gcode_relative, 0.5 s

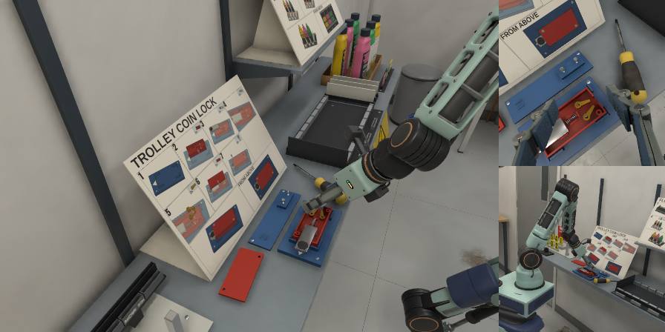R 504 -114 79, 44 -40 -81, -68 -73 -1, 76. Camera 585 472 615, 11 -78 -61, -99 -12 -3

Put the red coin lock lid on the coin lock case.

G91 G1 X4.1 Y5.4 Z7.3 A0.1 B0.3 C0.3 S84.6
